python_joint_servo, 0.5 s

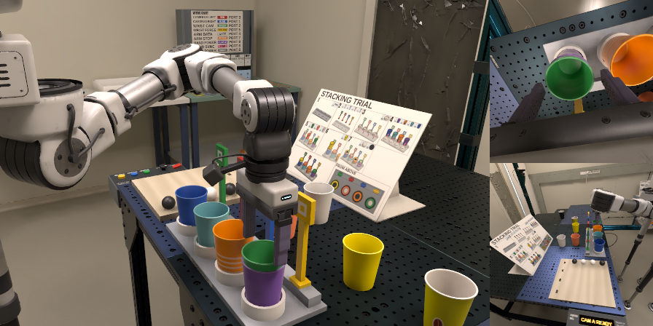R joints -35 105 83 133 74 85 82, 528 -192 139, 0 0 -100, 0 100 0, 86. Torso joints 607. Base. Camera 214 -676 492, 47 82 -35, 87 -49 1
arm.servo_j([-0.604, 1.829, 1.446, 2.313, 1.295, 1.488, 1.430])
arm.gripper.move(0.086)
torso.move(0.607)
base.move(0.000, 0.000, 0.000)

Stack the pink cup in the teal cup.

arm.servo_j([-0.874, 1.790, 1.346, 2.305, 1.257, 1.585, 1.757])
arm.gripper.move(0.090)
